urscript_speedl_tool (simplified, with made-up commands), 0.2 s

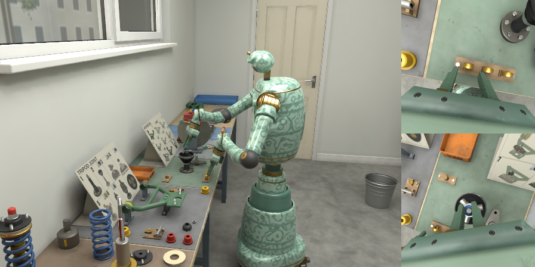R -90 674 1962, -41 90 -15, -35 0 94, 17. L 55 779 1821, -37 93 7, 17 -1 98, 47. Base. Camera 838, 0 29 96, 100 0 0

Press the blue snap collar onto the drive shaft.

right: speedl(in_tool([0.004, -0.001, -0.012, 0.01, -0.03, 0.01]), a=5)
right: rq_move(217)
left: speedl(in_tool([0.000, 0.000, 0.000, 0.00, 0.00, 0.00]), a=5)
left: rq_move(147)
set_base([0.000, 0.000, 0.00])
